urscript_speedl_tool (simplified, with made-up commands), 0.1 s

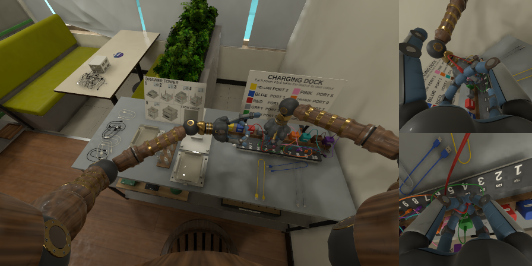R 419 794 511, 5 100 -2, -27 3 96, 4, tips 0 -10 178, 13 -3 180, -3 14 179, -12 -1 178. L 239 605 445, 100 0 -9, -9 0 -100, 0, tips 0 8 161, 115 0 177, -1 -8 161, -115 0 177. Base. Head 0 54. Camera 886, 0 81 58, 100 0 0

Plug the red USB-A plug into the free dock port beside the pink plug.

right: speedl(in_tool([-0.008, 0.007, 0.062, 0.10, 0.35, -0.04]), a=5)
right: rq_move(255)
right: set_thumb([0.000, -0.012, 0.006])
right: set_index([0.025, 0.001, 0.015])
right: set_middle([0.000, 0.014, 0.006])
right: set_ring([-0.024, 0.001, 0.015])
left: speedl(in_tool([0.000, 0.000, 0.000, 0.00, 0.00, 0.00]), a=5)
left: rq_move(255)
left: set_thumb([0.000, 0.000, 0.000])
left: set_index([0.000, 0.000, 0.000])
left: set_middle([0.000, 0.000, 0.000])
left: set_ring([0.000, 0.000, 0.000])
set_base([0.000, 0.000, 0.00])
set_head([0.00, 0.00])
